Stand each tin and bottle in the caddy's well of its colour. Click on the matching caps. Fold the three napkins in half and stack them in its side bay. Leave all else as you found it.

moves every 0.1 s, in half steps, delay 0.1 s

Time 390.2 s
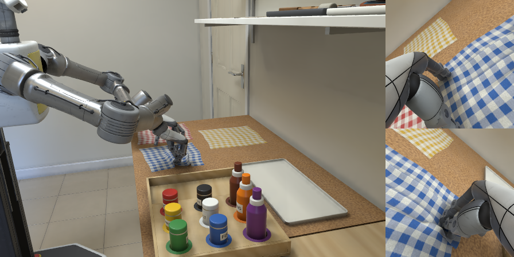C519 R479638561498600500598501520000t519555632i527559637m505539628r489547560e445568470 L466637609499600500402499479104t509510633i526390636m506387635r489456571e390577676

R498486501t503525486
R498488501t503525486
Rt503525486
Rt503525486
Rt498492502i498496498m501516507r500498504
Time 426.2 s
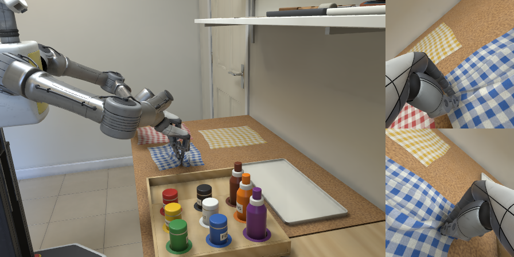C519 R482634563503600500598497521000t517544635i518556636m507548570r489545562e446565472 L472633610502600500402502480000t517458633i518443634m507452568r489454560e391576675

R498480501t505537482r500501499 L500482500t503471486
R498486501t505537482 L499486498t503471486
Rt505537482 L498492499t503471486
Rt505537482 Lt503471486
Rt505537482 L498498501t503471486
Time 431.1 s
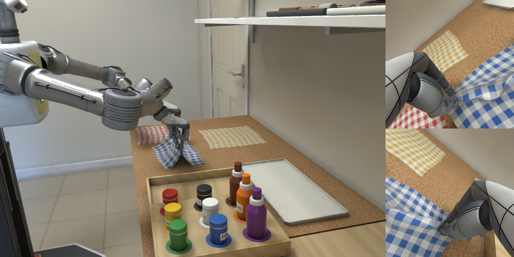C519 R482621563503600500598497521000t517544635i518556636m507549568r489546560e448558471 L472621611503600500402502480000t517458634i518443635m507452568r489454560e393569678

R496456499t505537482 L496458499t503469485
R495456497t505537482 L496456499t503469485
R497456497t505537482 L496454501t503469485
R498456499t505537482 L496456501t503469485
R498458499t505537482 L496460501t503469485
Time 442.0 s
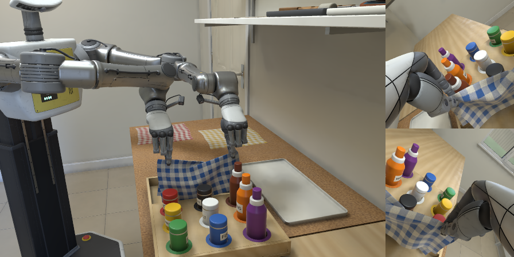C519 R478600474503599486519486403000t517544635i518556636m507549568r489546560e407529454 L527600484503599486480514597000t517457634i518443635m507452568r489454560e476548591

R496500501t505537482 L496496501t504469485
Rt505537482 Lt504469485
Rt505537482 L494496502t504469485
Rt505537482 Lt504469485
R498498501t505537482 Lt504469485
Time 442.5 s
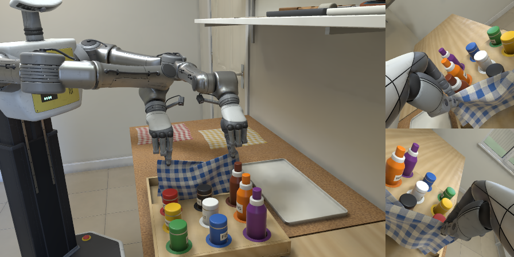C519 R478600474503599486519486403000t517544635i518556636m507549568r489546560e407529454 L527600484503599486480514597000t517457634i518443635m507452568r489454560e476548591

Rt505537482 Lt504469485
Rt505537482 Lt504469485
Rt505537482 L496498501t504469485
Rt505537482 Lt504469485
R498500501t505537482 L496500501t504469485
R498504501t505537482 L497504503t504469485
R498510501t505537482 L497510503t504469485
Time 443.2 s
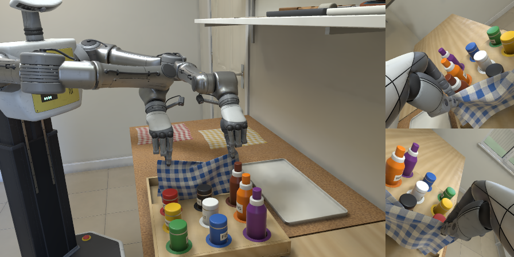C519 R478601474503599486519486403000t517544635i518556636m507549568r489546560e407529453 L527600484503599486480514597000t517457634i518443635m507452568r489454560e476548591

R497516503t505537482 L497514505t504469485
R496520507t505537482 L496518507t504469485
R495524512t505537482 L495522512t504469485
R495524518498500499500t505537482 L493524519498500499500t504469485
R494526523496500499500t505537482 L491526526496500499500t504469485
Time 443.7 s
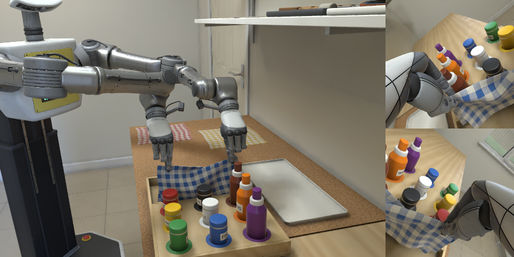C519 R477606475503599486519486403000t517544635i518556636m507549568r489546560e407532454 L526605485503599486480514597000t517457634i518443635m507452568r489454560e476551592

R494526529496500499500t505537482 L492526529496500499500t504469485
R493526531496500499500t505537482 L493526531496500499500t504469485
R492526529t505537482 L490526530496500499500t504469485
R492526529498500499500t505537482e519508528 L490526530t504469485e502516527
R492526529496500499500t505537482e522500533 L490528530496500501500t504469485e501516525
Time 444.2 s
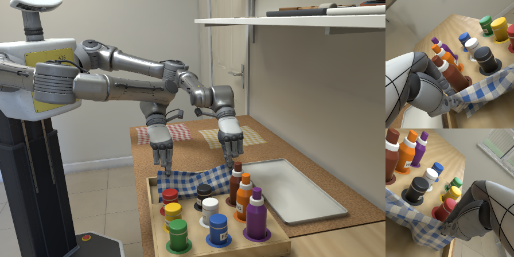C519 R476614482503598483519482403000t517544635i518556636m507549568r489546560e411537459 L525613492504598482480518596000t517457634i518443635m507452568r489454560e477557602

R492526529496500499500t505537482 L490526530496502499500t504469485
R490526530t505537482 L490526530496502499500t504469485
R490526530498500499500t505537482 L492526529496500499500t504469485i506531483
R492526529496500499500t505537482e518512534 L490526528t504469485
R491528528496500499500t505537482e523500541 L490528530498500501500t504469485
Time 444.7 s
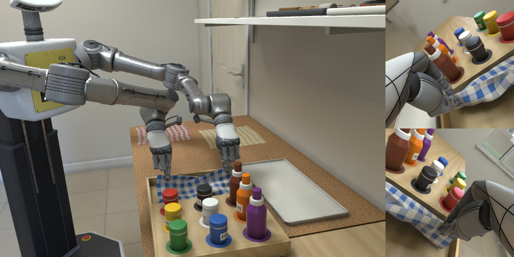C519 R475621490504598480520479404000t517544635i518556636m507549568r489546560e415539466 L523620500504598479481522596000t517457634i518443635m507452568r489454560e477561611

R492526529496500499500t505537482e520506538 L491526532496500499500t504469485
R493524531496500499500t505537482e513524531 L491526532496500499500t504469485
R491520532496502499500t505537482e515522535 L491522532496500499500t504469485
R489518534496500499500t505537482e519506544 L489518533494500500500t504469485
R489516534493500498500t505537482e517504545 L487516535494500500500t504469485
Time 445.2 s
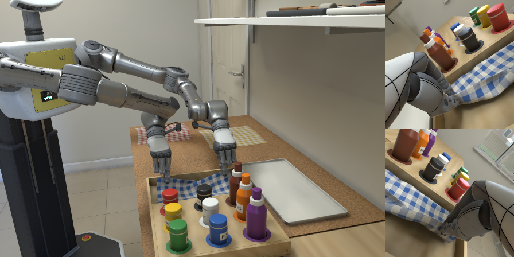C519 R473628498505597475519475405000t517544635i518556636m507549568r489546560e420542476 L522627508505597475481525595000t517457634i518443635m507452568r489454560e476566620

R491510534493500498500t505537482e514510540 L489510534494500500500t504469485
R492508529496500499500t505537482e513512536 L492506529495500497500t504469485
R492508523496500499500t505537482e508512527 L490508524496500499500t504469485
R495504518t505537482 L492504517496500499500t504469485
R493502512498500499500t505537482 L493502512t504469485
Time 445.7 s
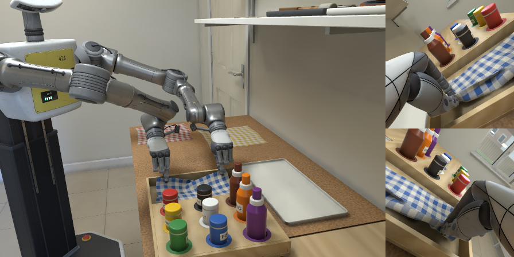C519 R472631506506595471519470406000t517544635i518555636m507549568r489546560e423543485 L520630516506595470481530593000t517457634i518443635m507452568r489454560e474570630

R494502508t505537482 L492502509t504469485
Rt505537482 L495498504t504469485
Rt505537482 Lt504469485
Rt505537482 Lt504469485
Rt505537482 Lt504469485
Rt505537482 Lt504469485
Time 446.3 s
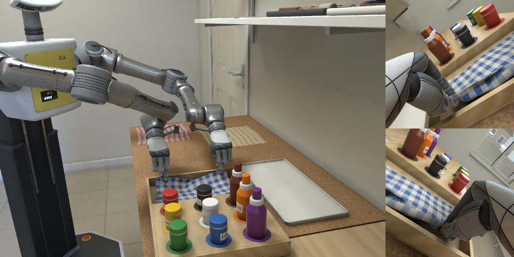C519 R471631507506595470519469407000t517544635i518555636m507549568r489546560e424544487 L520631517506595470481531593000t517457634i518443635m507452568r489454560e474570632

Rt505537482 Lt504469485
R498496499t505537482 L495498497t504469485
Rt505537482 Lt504469485
Rt505537482 Lt504469485
Rt505537482 Lt504469485
Rt505537482 Lt504469485
Rt505537482 Lt504469485
R498498499t504531487i506472486m500500502r500500502 Lt503474489i505525488m500500502r500500502
R497498497t502517494i503485494m500499506r500499506 L497496497t501487496i502512495m500503504r500501506
Rt500502498i500500499m500499511r500498509 L496496495t500502500i500497500m500501510r500503508
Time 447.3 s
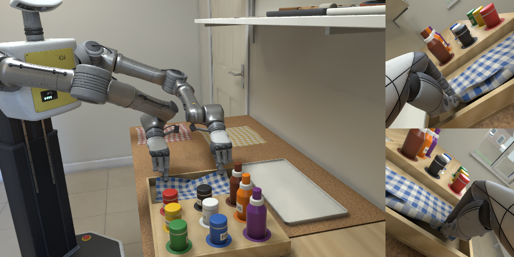C519 R471631507506595470519469407000t517544636i518556636m507548569r489546561e424544487 L520631517506595470481531593000t517457634i518442635m507452569r489454561e474571632

R498496494t500502499i499501500r500499506 L496496495t500501500i500498500m500501506r500501506
R498494494t500499498i498502499m500500506r500499505 L497494497t499505500i499495500m500500504r500501505
R497492497t500501499i499500500r500499503 L497492497t499503500i499497500m500500502
R498488499t499497499i499503499 L497488497t499505500i499495500m500500502
R498486499 L498484499t500502500i500498500m500500502r500500501
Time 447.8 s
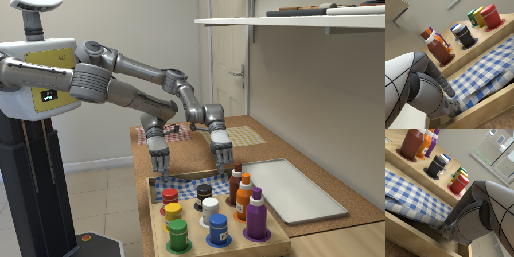C519 R471630506506595470519469407000t517542634i517559636m507547580r489544571e424543486 L520630516506595470481531593000t517461634i517438635m507454577r489456571e474570631

R498480501t499495500i499505499 L496478501t499504500i499495500m500500502
R496474501502500501500t500498500i500502500 L496472501502500499500t500501500i500498500m500500502
R496466501504500501500t499496500i499504500e500470494 L496466499504500501500t499504500i499495500
R498462499506500500500t499494500i499507500e501458498 L496462501506500500500t499507500i500493500
R496462501t498491500i499510500e503450503 L496460501506500500500t498509500i499491500e505484496
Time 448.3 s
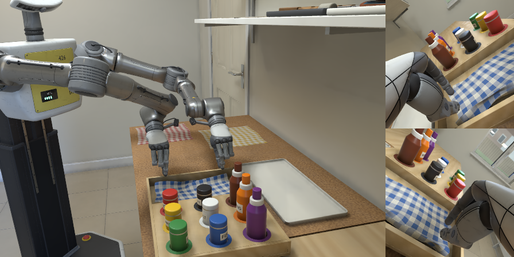C519 R471624507506596472519471406002t516537634i517564635m507547580r489543571e424538485 L520624516506596472481529594007t516466634i517433635m507453580r489456571e475567632

R496460501505500503500t498491500i499510500e502448506 L496458501504500501500t499506500e509470495
R496464501505500503500e501460504 L496464501504500501500
R498470501504502501500 L496470501504500501500
R498480499504502501500 L496480499
R498486499 L496488499
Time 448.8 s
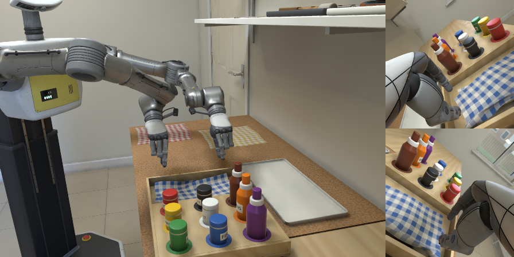C519 R471615507505597476519475405018t515527634i516575635m507547580r489543571e424527485 L520615517505597476481525595018t515473634i516425635m507453580r489456571e477560632

hold
hold
hold
Rt500501500i500502501m500500501 L498496499
Rt501509501i500514501m499499511r500499504
Rt507538494i503547493m497520543r499504528
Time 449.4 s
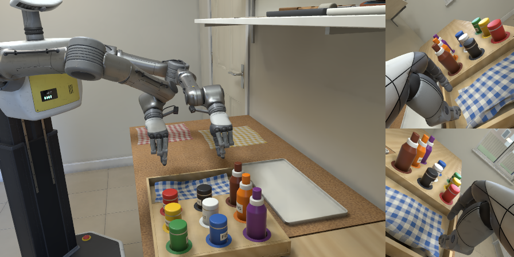C519 R471614507505597476519476405018t515527634i516577636m507547581r489543571e423525484 L520614517505597476481525595018t515473634i516425635m507453580r489456571e477560632

Rt512562479i509567478m495573552r495542556
Rt514565467i509560470m496608522r492599538
Ri509529480m501596485r493606503
Ri505509492r497570476
Rt501505495i503501499m502514487
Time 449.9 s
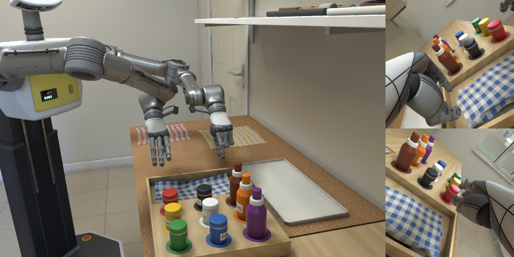C519 R471614507505597476519476405038t530601605i527650609m503659618r481645616e423525484 L520614517505597476481525595018t515473634i516425635m507453580r489456571e477560632

Rt500499500i502495505m500484512r500499500
Rt499495501i502485513m500424523r502454524
Rt498487501i503479516m501386487r506401507
Rt497485500i502476515m501407445r508396457
Rt497486503m501457437r506436437
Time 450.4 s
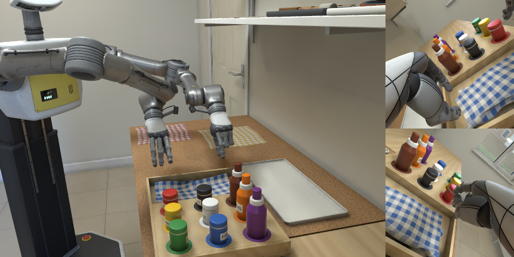C519 R471614507505597476519476405000t529596602i531633624m505563621r485577626e423525484 L520614517505597476481525595018t515473634i516425635m507453580r489456571e477560632

Rt499493500i500491505
Ri500495502m500500490
Rr500501494
Rm500500498r500502495 Lt500499500i500498501
Rt500499500 Lt501491500i500487501m499499513r500501504
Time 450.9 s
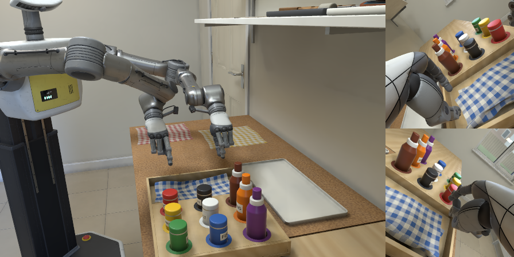C519 R471614507505597476519476405000t527586602i531618631m505544571r489540566e423525484 L520614517505597476481525595018t515473634i516425635m507453580r489456571e477560632

Rm500500498 Lt507462494i503453493m497477544r499496529
Lt512438480i508433478m495423551r495458556
Lt514435468i507442472m496390518r492400538
Lt509459474i509471480m501412488r493395502
Lt504484487i506490491r497432476
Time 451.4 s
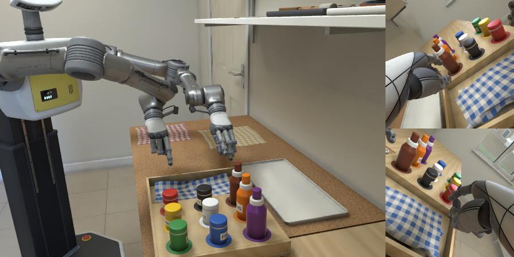C519 R471614507505597476519476405000t527585602i531618631m505544570r489541563e423525484 L520614517505597476481525595034t527407613i523354613m502361630r482386630e477560632

hold
Lt499502502i502505505m501515510r500501501
Lt499505501i502517515m500575518r503546523
Lt499509498i503524517m501611481r506599507
Lt499511496i502525515m501591443r508603456
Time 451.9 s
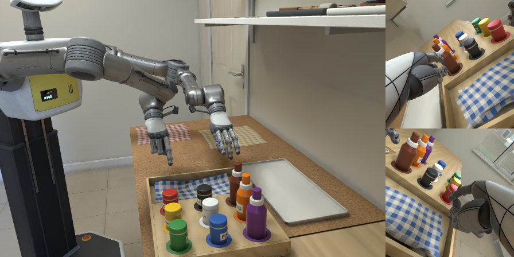C519 R471614507505597476519476405000t527585602i531618631m505544570r489541563e423525484 L520614517505597476481525595010t529401606i530360619m505391636r483375626e477560632

Lt498511497r506562437
Lt499505498i500508504m500506472
Lt500503500r500500486
Lt499503502m500500496r500499494
R498500499 L498500499502500499500t500502500r500499496
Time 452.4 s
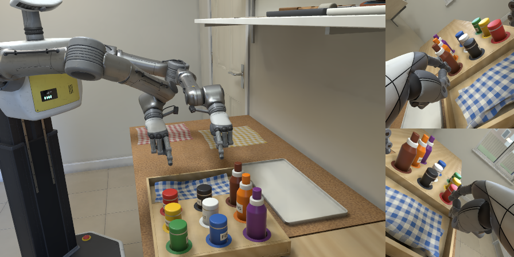C519 R471614507505597476519476405000t527585602i531618631m505544570r489541563e423525484 L520614517505597476481525595000t528412602i531381631m505458576r490460567e477560632

R493504498501500502500 L501504498504500499500
R488510495504502505500 L505508496506500498500t500501500m501500497
R485514492507506508500 L509514495507498496500
R480520489508508512500 L515520495509496495500
R476526488508508514500 L521526494513496494500m500500497
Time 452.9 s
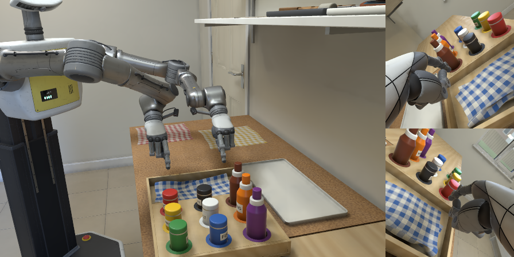C519 R469617506500598479517480404000t527585602i531618631m505544570r489541563e423527483 L522617516507598480480521596000t527413601i531381631m506458574r490459564e477560630

R473532487509510516500 L524530491514496492500
R473536485512510519500 L526534490516496489500t500501501
R473540487512510519500 L526538490516494491500
R476540490510508514500 L521540492512496492500m500500497
R483538492507506508500 L513538496508498493500
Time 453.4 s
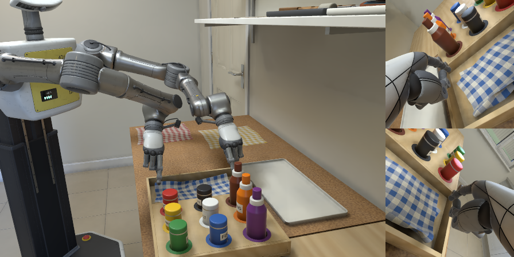C519 R462627503482598489511491401000t527585602i531618631m505544570r489541563e421534478 L530627515513599494477509597000t527414602i531381631m505458573r490459564e478562620

R488532495 L506532500
R493526498 L500528500
R496520499 L498522501t500501500m501499498
R496516499 L496516499
R498514499 L498512499
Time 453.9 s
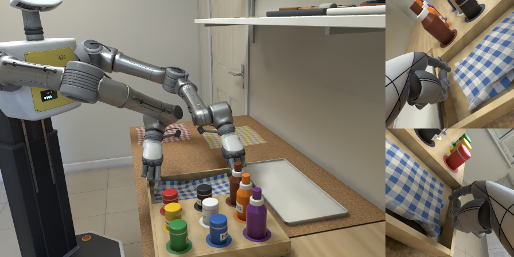C519 R460635503479597491509493401000t527585602i531618631m505544570r489541563e421541478 L532635515515599496477507597000t527414602i531381631m506457571r490459564e476566615

R498512501 L498510499
R498510501 L496508499
R498506501 L496506499
R498502499
hold
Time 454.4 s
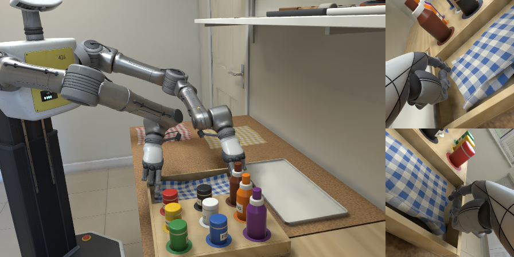C519 R460638503480598491509493401000t527585602i531618631m505544570r489541563e421543478 L532638514515599496477507597000t527414601i531381631m506457571r490459564e475567614

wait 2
R496500499 L496498501
R496502499 L496502501
L498504501
R498500501 L498504499
hold
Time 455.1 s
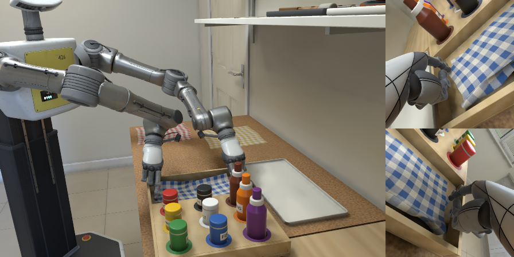C519 R460638503480598491509493401000t527585602i531618631m505544570r489541563e421543478 L532639515515599496477507597000t527414601i531381631m506457571r490459564e475568614

L496500499
R498500499 L498500499
L498502499
L498502499
L496502499
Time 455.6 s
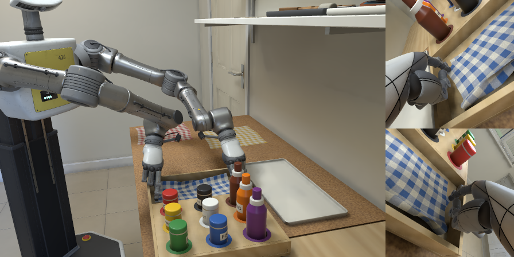C519 R460639503480598491509493401000t527585602i531618631m505544570r489541563e421544479 L532640514515599496477508597000t527414601i531381631m506457571r490459564e475568613

R498500499 L496502499
R498500494 L497502497m500499498
R500500492 L496502495
R501498489 L498502494
R501498489 L498500494m500500498
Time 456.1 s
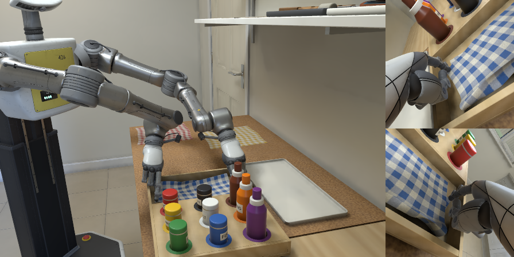C519 R460639502480598491509493401000t527585602i531618631m505544570r489541563e421544478 L532640514516599495477508597000t527414601i531381631m506456570r490459564e475569613

R502498487 L498500492
R502500487 L498502492i501501501
R502500487 L498500492i501502501
R500498487 L496500493
R501498489 L496502493i500501500m501500500
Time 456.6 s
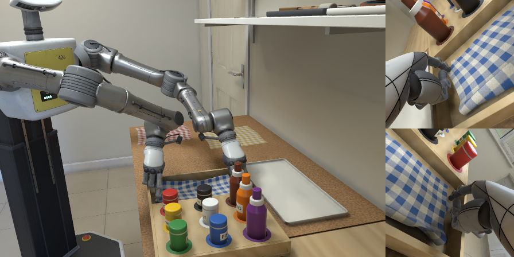C519 R461639499480598491509493401000t527585602i531618631m505544570r489541563e420543477 L533640512516599495477508597000t527415601i531381631m505456569r490459564e475569611

R500498492 L496502495i500501500
hold
hold
hold
R497498503
R497496509
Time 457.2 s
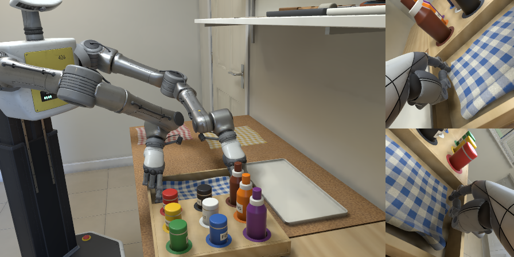C519 R462639497480598491509493401000t527585602i531618631m505544570r489541563e420543476 L533640511516599495477508597000t527415601i531381631m506456569r490459564e475569610

R494496516
R493496519
R491498519
R493500519
R495502512
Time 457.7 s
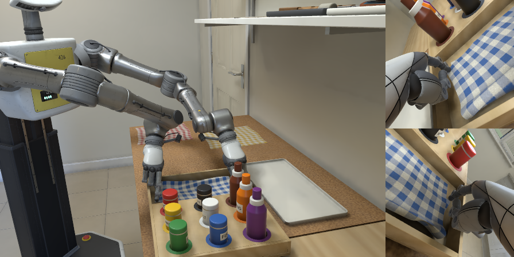C519 R460638502480598491509493401000t527585602i531618631m505544570r489541563e421543478 L533640511516599495477508597000t527415601i531381631m506456569r490459564e475569610

R497504503 Li501501501
R498504499
R498504499
hold
hold
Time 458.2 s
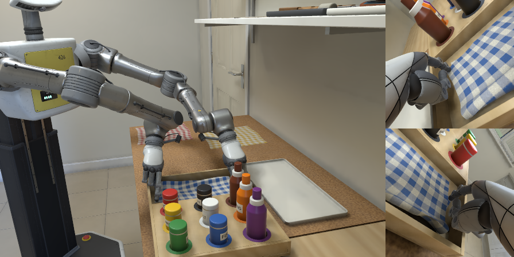C519 R460639503480598491509493401000t527585602i531619631m505544570r489541563e421544479 L533640511516599495477508597000t527415601i531381631m506456569r490459564e475569610

Li501501500
Ri500500501
hold
Li500502500
R498502499
hold
Ri500500499 Li500503501
R497500497
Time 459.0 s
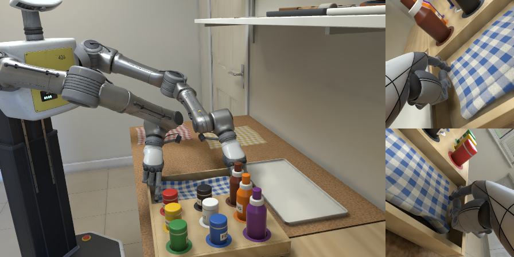C519 R460639503480598491509492401000t527585602i531620631m505544570r489541563e421544479 L533640511516599495477508597000t527415601i531381630m506456569r490459564e475569609

R498502494i500499500 Li500504502
R499500490i500498501
R500500487
R502500485
R504500484
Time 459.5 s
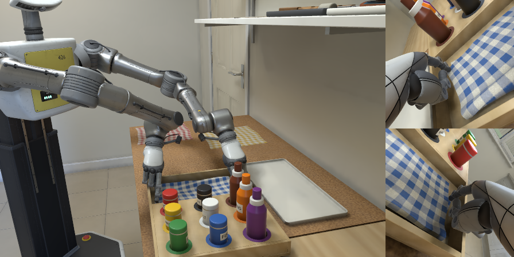C519 R461640500480598491509492401000t527585602i530618631m505544570r489541563e421544478 L533640511516599495477508597000t527415601i531381631m506456569r490459564e475569609

R504500486i501499501
R502500487
R501500489
R501500489
Ri501500500
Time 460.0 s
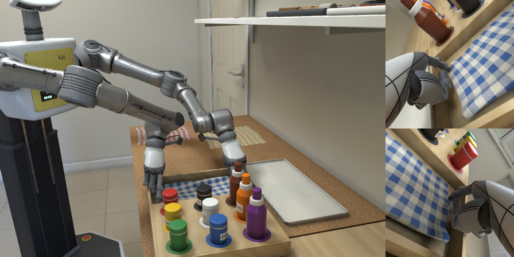C519 R462639498480598491509493401000t527585602i531618632m505544570r489541563e420544477 L533640511516599495477508597000t527415601i531381631m506456569r490459564e475569609

hold
Ri501501499
hold
R498498499500500500500i501500500
R498492499502500499500i501499500
R498488499504498499500
R498480501506498498500i500499500
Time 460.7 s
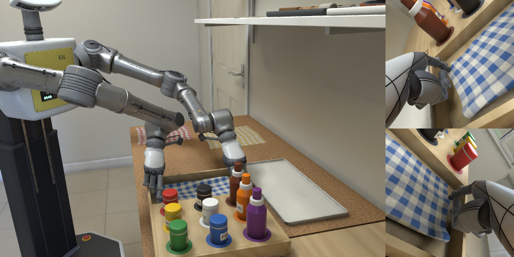C519 R462639497480598491509493401000t527585602i532619631m505544570r489541563e420543476 L533640511516599495477508597000t527415601i531381631m506456569r490459564e475569609

R499476502508498498500i499500500
R500476508512496499500
R503482516514496498500
R507486525515496495500
R509486531515496495500
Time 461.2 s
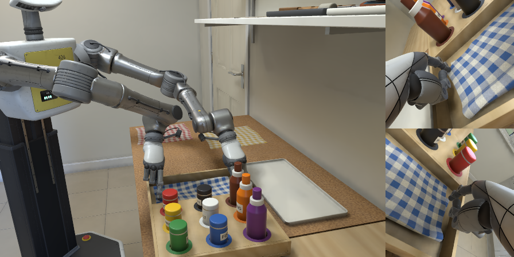C519 R463634499482598499512501401000t527585602i531618631m505544570r489541563e418539472 L533640511516599495477508597000t527415601i531381631m506456569r490459564e475569610

R510486535518496497500
R510488535518496497500
R509492531518496497500
R505494524515496495500
R503502518512496497500 Li500504502
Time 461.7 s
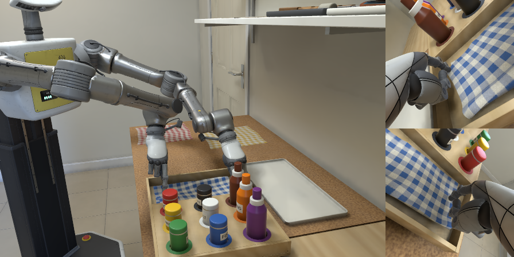C519 R466631508485598513516515402000t527585602i531618631m505544570r489541563e418538470 L533640511516599495477508597000t527415601i531381631m506456569r490459564e475569610

R501508512506498498500
R500512506504500499500
R499512502 Li501503501
R498510499 Li501502501
R498508499
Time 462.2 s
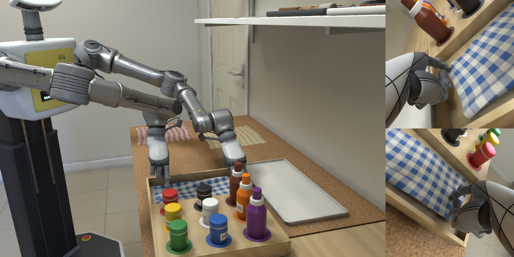C519 R467633512486597518518521404000t527585602i531618631m505544570r489541563e417540470 L533640511516599495477509597000t527415601i531382632m506456569r490459564e475569610

hold
Li500503501
Li500504501
hold
Li500502500
hold
R498500501
